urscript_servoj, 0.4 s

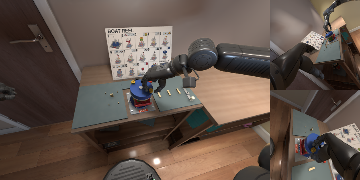R joints 135 65 -117 127 102 -47 2, 418 -167 131, 5 1 -100, 54 84 4, 26, tips 15 27 124, 23 67 125, 6 68 125, -10 40 66, -21 39 60. L joints 89 100 -72 108 153 -62 -68, 388 345 187, 21 -45 -87, -37 78 -50, 96, tips 15 12 123, 21 -106 124, 4 -106 125, -13 -107 122, -28 -104 102. Torso joints 181. Base. Head -13 40. Camera 156 -18 459, 63 -17 -76, -22 -97 4
servoj([2.3613, 1.1311, -2.0358, 2.2140, 1.7889, -0.8282, 0.0296]) # right
rq_move(187) # right
set_thumb([0.015, 0.027, 0.124]) # right
set_index([0.023, 0.067, 0.125]) # right
set_middle([0.006, 0.068, 0.125]) # right
set_ring([-0.010, 0.040, 0.066]) # right
set_little([-0.021, 0.039, 0.060]) # right
servoj([1.5618, 1.7406, -1.2568, 1.8930, 2.6791, -1.0843, -1.1862]) # left
rq_move(0) # left
set_thumb([0.015, 0.012, 0.123]) # left
set_index([0.021, -0.106, 0.124]) # left
set_middle([0.004, -0.106, 0.125]) # left
set_ring([-0.013, -0.107, 0.122]) # left
set_little([-0.028, -0.104, 0.102]) # left
set_torso([0.181])
set_base([0.000, 0.000, 0.0000])
set_head([-0.2266, 0.6973])

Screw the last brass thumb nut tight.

servoj([2.1237, 1.0089, -1.8213, 1.9110, 2.2927, -1.1489, -1.0131]) # right
rq_move(186) # right
set_index([0.024, 0.068, 0.125]) # right
set_little([-0.021, 0.039, 0.059]) # right
set_base([0.000, 0.000, -0.0001])
set_head([-0.2296, 0.6972])
